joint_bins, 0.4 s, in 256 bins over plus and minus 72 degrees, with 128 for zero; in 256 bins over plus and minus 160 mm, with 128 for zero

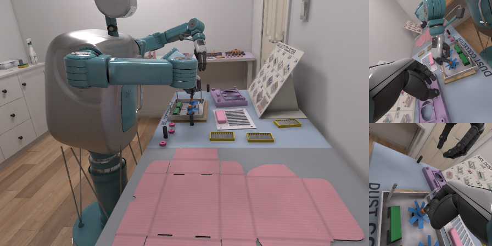R joints 99 -9 -91 101 49 -76 70, 397 193 62, 0 2 -100, 71 71 1, 0, tips 21 44 81, 18 41 122, 6 43 75. L joints 88 86 -56 114 120 -77 -42, 430 334 168, 1 0 -100, -34 94 0, 22, tips 15 -28 125, 24 -66 126, 7 -66 125. Torso joints 169. Base. Camera 513 -970 418, -13 91 -39, 99 11 -6

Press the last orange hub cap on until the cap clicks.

132 128 133 131 132 124 127 0 128 128 128 128 131 128 128 128 128 128 128 128 129 128 128 128 61 128 128 128 128 128 128 128 128 128 128 128 128 128
